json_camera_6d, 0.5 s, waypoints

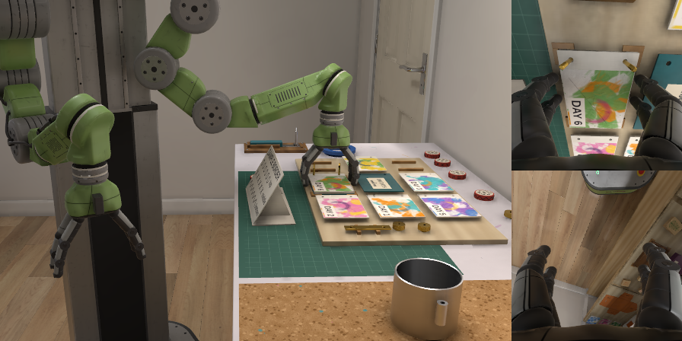R -286 158 1004, 0 95 31, 88 -14 45, 126, tips 18 -74 147, 18 74 147, -18 74 147, -18 -74 147. L 191 23 1437, 0 95 31, 100 -1 4, 108, tips 18 61 147, 18 -62 146, -18 -63 147, -18 62 146. Base. Camera 490, 0 -95 -31
{"right": {"position": [-0.286, 0.158, 1.004], "rotation": [-0.471, -0.273, 0.839, 0.882, -0.144, 0.448], "gripper": 0.126, "thumb": [0.018, -0.074, 0.147], "index": [0.018, 0.074, 0.147], "middle": [-0.018, 0.074, 0.147], "ring": [-0.018, -0.074, 0.147]}, "left": {"position": [0.191, 0.023, 1.437], "rotation": [-0.039, -0.307, 0.951, 0.999, -0.010, 0.038], "gripper": 0.108, "thumb": [0.018, 0.061, 0.147], "index": [0.018, -0.062, 0.146], "middle": [-0.018, -0.063, 0.147], "ring": [-0.018, 0.062, 0.146]}, "base": [0.000, 0.000, 0.000]}

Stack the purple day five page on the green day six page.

{"right": {"position": [-0.286, 0.158, 1.004], "rotation": [-0.471, -0.272, 0.839, 0.882, -0.144, 0.448], "gripper": 0.126, "thumb": [0.018, -0.074, 0.147], "index": [0.018, 0.074, 0.147], "middle": [-0.018, 0.074, 0.147], "ring": [-0.018, -0.074, 0.147]}, "left": {"position": [0.204, -0.015, 1.416], "rotation": [-0.039, -0.307, 0.951, 0.999, -0.011, 0.037], "gripper": 0.108, "thumb": [0.018, 0.062, 0.147], "index": [0.018, -0.062, 0.146], "middle": [-0.018, -0.062, 0.147], "ring": [-0.018, 0.063, 0.146]}, "base": [0.000, 0.000, 0.000]}
